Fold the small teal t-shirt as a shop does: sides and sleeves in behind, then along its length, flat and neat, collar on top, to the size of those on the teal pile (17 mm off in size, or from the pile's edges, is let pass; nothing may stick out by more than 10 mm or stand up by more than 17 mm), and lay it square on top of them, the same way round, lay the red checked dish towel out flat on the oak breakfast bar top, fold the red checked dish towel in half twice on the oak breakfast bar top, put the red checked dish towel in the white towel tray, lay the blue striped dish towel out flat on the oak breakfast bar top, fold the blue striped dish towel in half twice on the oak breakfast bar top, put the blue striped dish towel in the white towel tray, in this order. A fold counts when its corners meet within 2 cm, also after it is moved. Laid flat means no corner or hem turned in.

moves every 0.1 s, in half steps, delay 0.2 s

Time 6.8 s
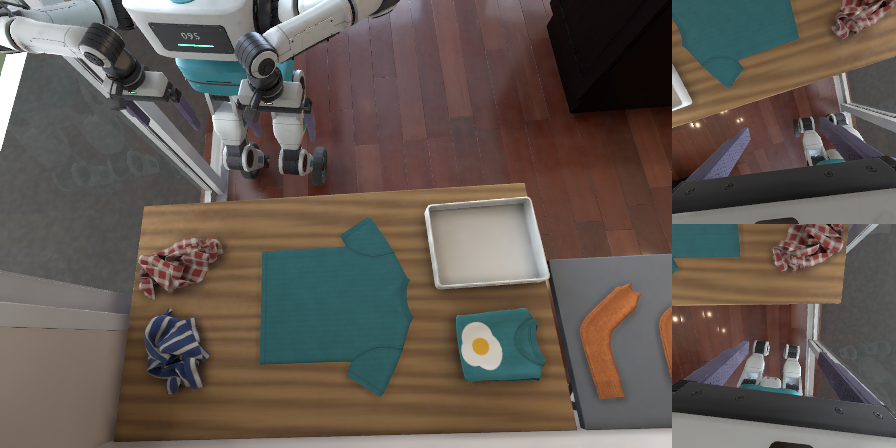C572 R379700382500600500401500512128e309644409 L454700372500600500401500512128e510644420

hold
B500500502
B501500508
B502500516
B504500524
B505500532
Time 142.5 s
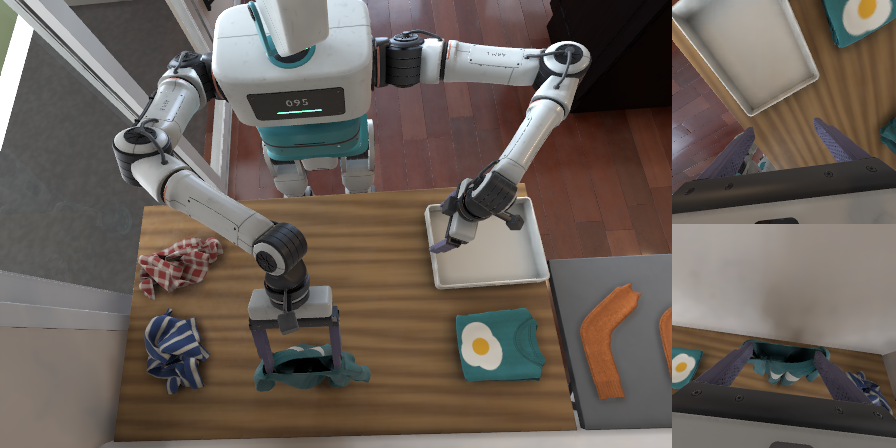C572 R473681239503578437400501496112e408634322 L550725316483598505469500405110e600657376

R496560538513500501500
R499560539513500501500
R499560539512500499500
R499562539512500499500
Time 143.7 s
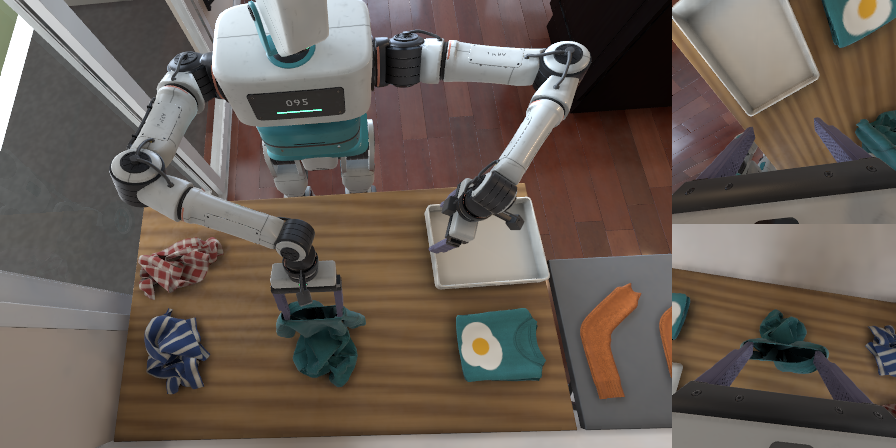C572 R472720264502591458400500496112e401644318 L550725316483598505469500405110e600657376

R497556560512500499500
R497556558510500500500
R497556558511500502500
R499556560513500501500
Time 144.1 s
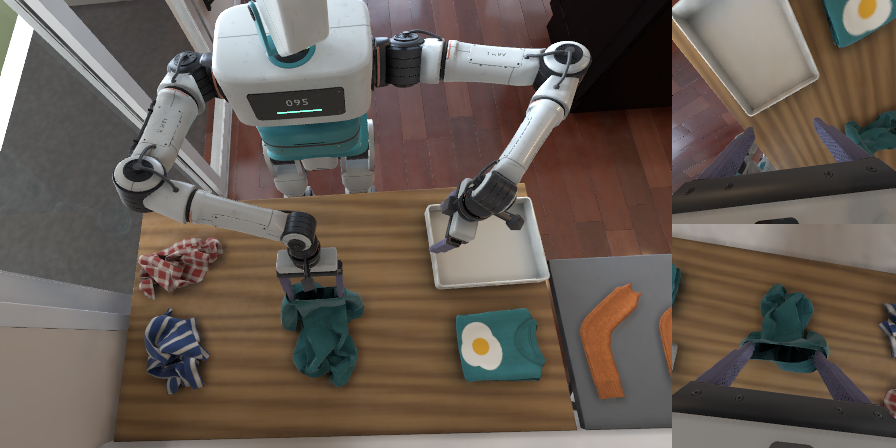C572 R471733277502594466400500496112e400649317 L550725316483598505469500405110e600657376

R497556560513500501500
R497554558512500499500
R497556560512500499500e507520496
R497556560513500501500e507522496 Le498490498
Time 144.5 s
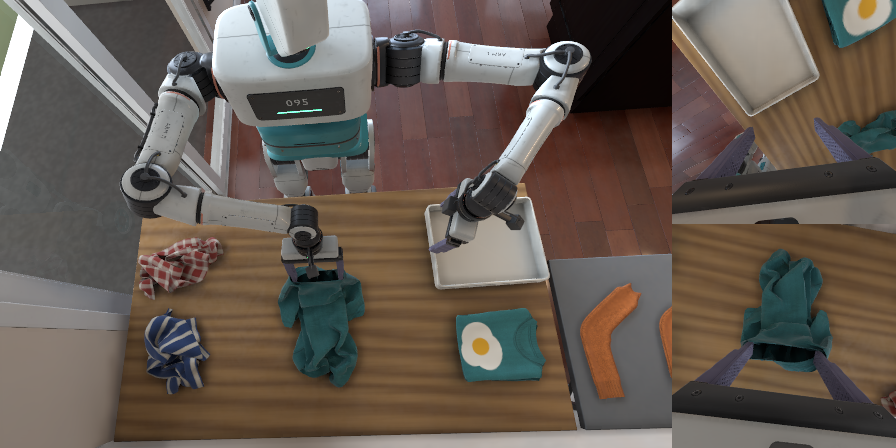C572 R471745290501597474400500496112e400654316 L550725316483598505469500405110e600657376

R497554560513500501500
R497544562512500499500
R498532564510498500500
R496528564511500502500
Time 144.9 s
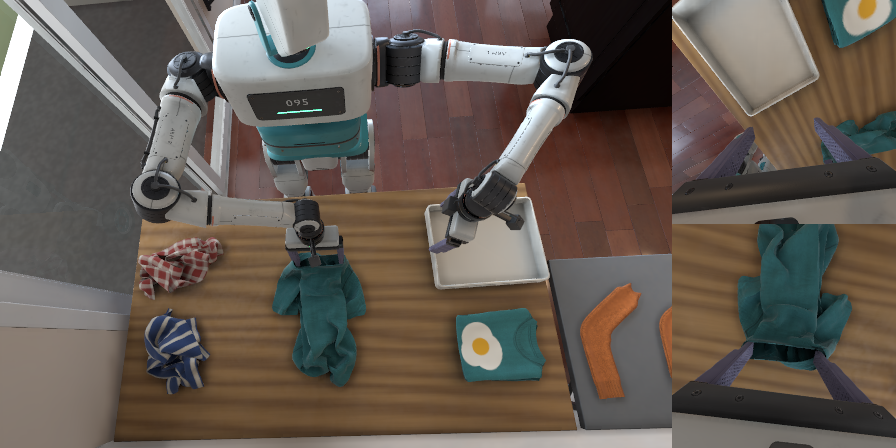C572 R470758303500599483400500496112e401660315 L550725316483598505469500405110e600656376

R496530564513500501500
R496530564513500501500
R498528564513500501500
R498528564512500499500
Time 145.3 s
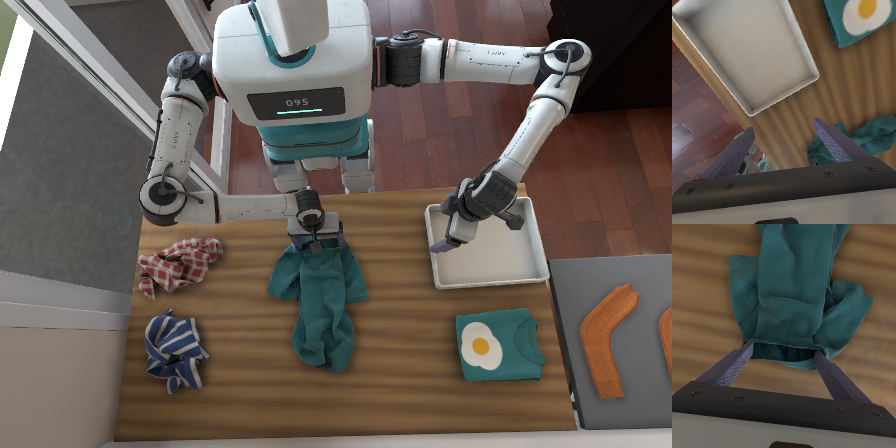C572 R469765320500600493400500496112e402665314 L550725316483598505469500405110e600656376

R497526560510500500500
R498516537506500501500
hold
hold
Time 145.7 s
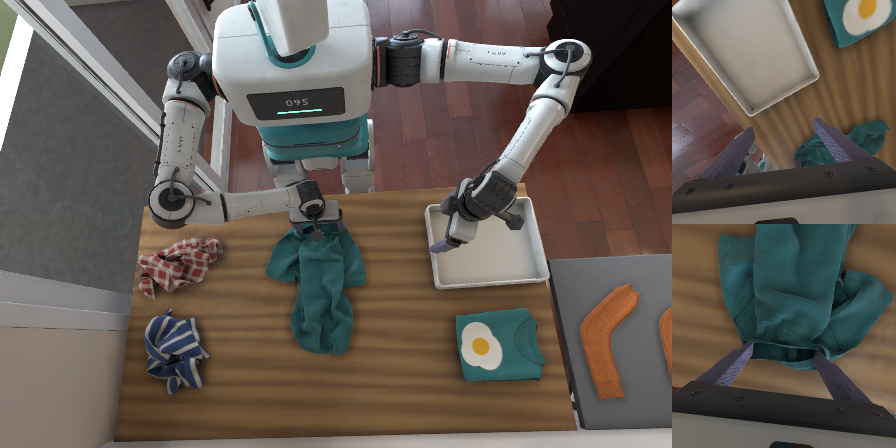C572 R469770331500600499400500496112e404670314 L550725316483598505469500405110e600656376

hold
R500500500
R500500500500500500490 L500500500500500500495
R500500500500500500490 L497500497500506498500
R500500502500500500490 L494500491499516496490
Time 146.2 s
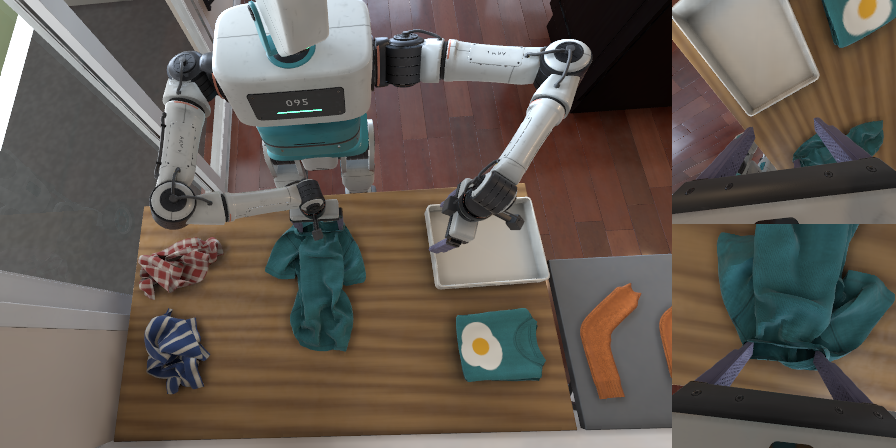C572 R469770331500600500400500496112e404670314 L550725316483598505469500405110e600656376

R500500502500500500490 L492500490499522496500
R500500502500500500490 L489500488497522497495
R500500502500500500490 L489500488497522497500
R498500502500500500490 L489500488497522497495
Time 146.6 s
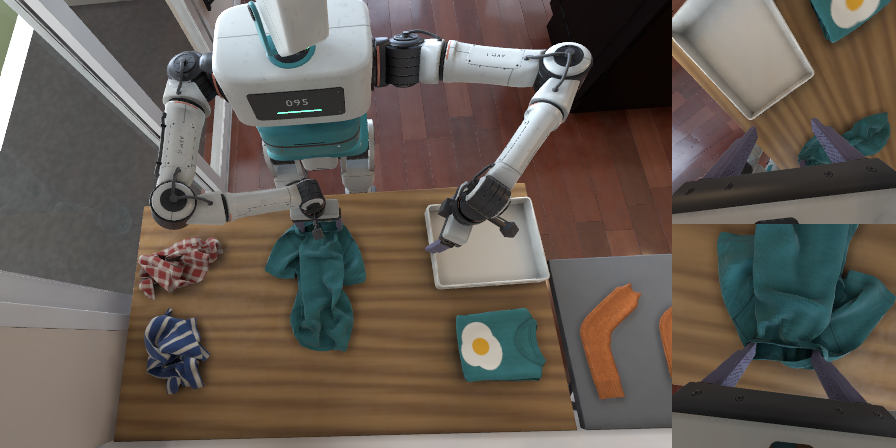C572 R469770332500600500400500496102e404670314 L548725314487599506458500409095e599654373

L489500488499522496500
R500500500500500500490 L489500488499522496490
R501486504500500500490 L482502485497526497500
R500460510500500500490 L475508481495530495490
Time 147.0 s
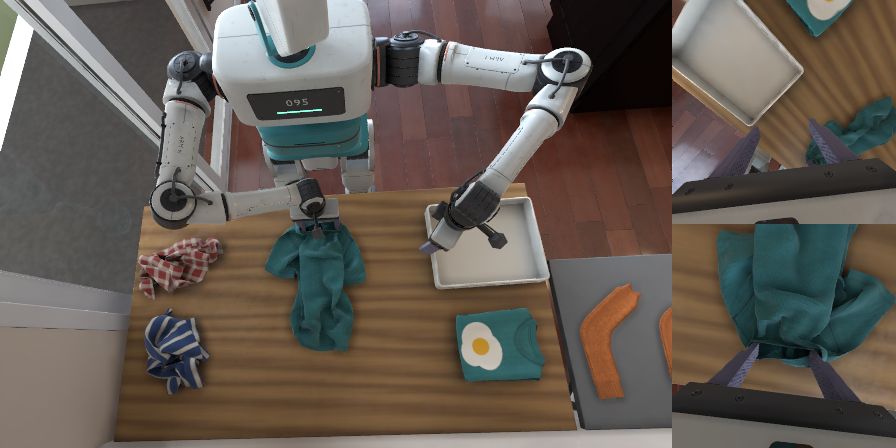C572 R469770332500600500400500496082e404670314 L545725311491599507441500419080e596652367

R499444513500500500490 L470510476495532495500
R497442513500500500490e492458502 L466510475495534495496
R485452497500500500473 L463514480495530497500
R464470475 L460518484496526499497
